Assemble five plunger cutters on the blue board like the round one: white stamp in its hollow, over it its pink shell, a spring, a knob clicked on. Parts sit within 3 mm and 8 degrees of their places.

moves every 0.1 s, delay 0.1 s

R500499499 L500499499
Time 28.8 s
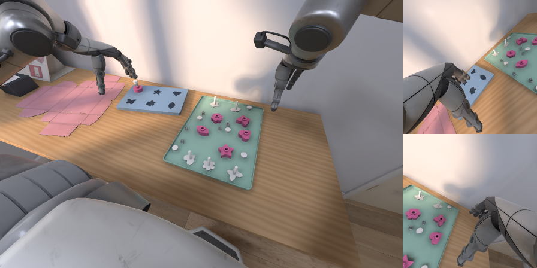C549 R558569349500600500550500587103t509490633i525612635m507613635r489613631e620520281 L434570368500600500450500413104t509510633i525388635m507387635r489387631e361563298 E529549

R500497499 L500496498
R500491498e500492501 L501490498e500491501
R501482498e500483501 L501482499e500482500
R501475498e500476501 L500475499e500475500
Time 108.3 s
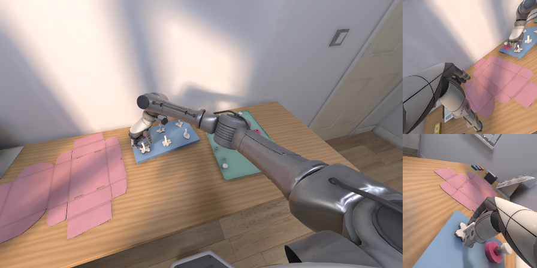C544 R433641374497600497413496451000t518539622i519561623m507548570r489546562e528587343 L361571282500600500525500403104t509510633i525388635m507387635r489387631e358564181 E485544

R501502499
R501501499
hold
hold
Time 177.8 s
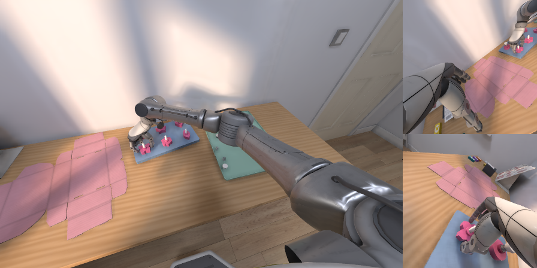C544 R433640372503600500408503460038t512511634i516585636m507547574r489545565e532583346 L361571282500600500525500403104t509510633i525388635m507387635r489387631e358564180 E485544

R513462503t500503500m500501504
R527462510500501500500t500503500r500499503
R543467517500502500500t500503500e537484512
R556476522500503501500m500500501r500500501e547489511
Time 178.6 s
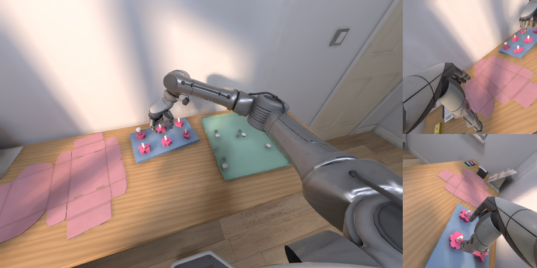C544 R468619386502600500406501465034t513516634i516586636m507547580r489544571e563575351 L361571282500600500525500403104t509510633i525388635m507387635r489387631e357564180 E485544

R563499525500503500500
R563502525500502500500
R563504525499502500500
R562508525500503500500
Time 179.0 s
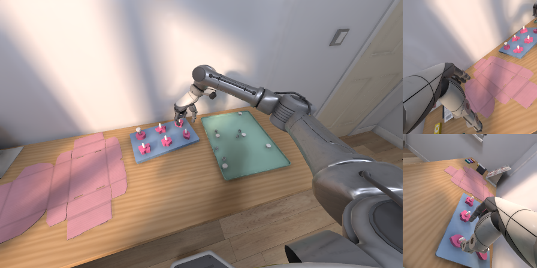C544 R491620396501600500405501468034t513516634i516586636m507547580r489544571e580575349 L360571282500600500525500403104t509510633i525388635m507387635r489387631e357564180 E485544

R561513524500503500500e526500493
R556519522500502500500e520502493
R548524519500502500500e512507494
R536528514500502500500e506510495
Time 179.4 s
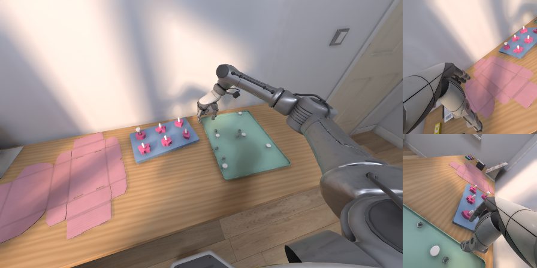C544 R514626405500600500404500471034t513516634i516586636m507547580r489544571e589576345 L360571282500600500525500403104t509510633i525388635m507387635r489387631e357564180 E485544

R523530509500502500500
R512526504
R505519501
R502511499
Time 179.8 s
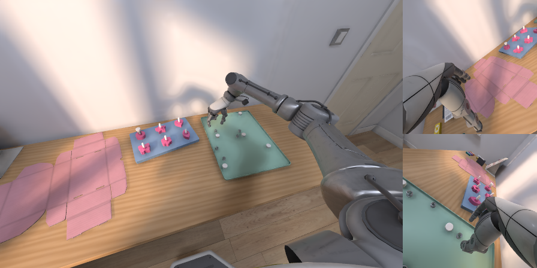C544 R523637409500600500404499474034t513516634i516586636m507547580r489544571e589581344 L360571282500600500525500403104t509510633i525388635m507387635r489387631e357564180 E485544

hold
hold
hold
hold
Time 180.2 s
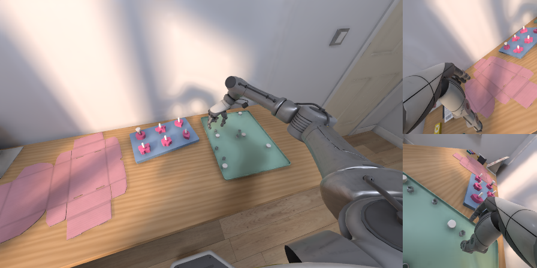C544 R523639409500600500404500474034t513516634i516586636m507547580r489544571e589581344 L360571282500600500525500403104t509510633i525388635m507387635r489387631e357564180 E485544

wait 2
R501507500t500502500i500496500
R501514500t500503500i500494500
R501516499i500494500
R501513499t500503500i500493500
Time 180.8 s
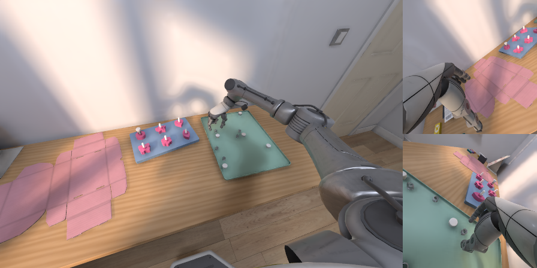C544 R523644409500600500404500474029t513518634i516581636m507547580r489544571e588583344 L360571282500600500525500403104t509510633i525388635m507387635r489387631e357564180 E485544

R501509499t500503500i500493500
R501505499t500504500i500493500
Rt501504500i500493500
R500500499t501505500i501493500
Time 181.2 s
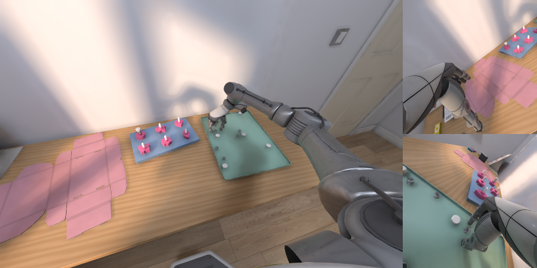C544 R523647409500600500404500474021t514522634i516573636m507547580r489544571e587585343 L360571282500600500525500403104t509510633i525388635m507387635r489387631e357564180 E485544

Rt501505500i501492500
Rt501505500i501492499
Rt501505500i501492499
Rt501505500i500494500
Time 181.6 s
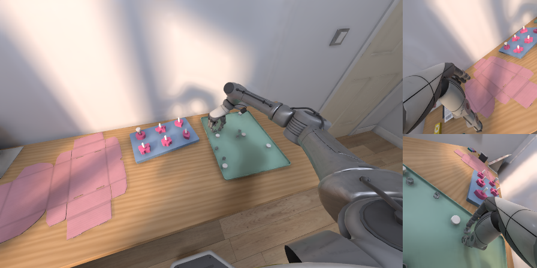C544 R523647409500600500404500474011t515528634i517563635m507547580r489544571e587585343 L360571282500600500525500403104t509510633i525388635m507387635r489387631e357564180 E485544

Rt501505500i500496500
Rt501505500i500495500
Rt501503500i501495500
Rt500504499i501495498m500500499r500500499
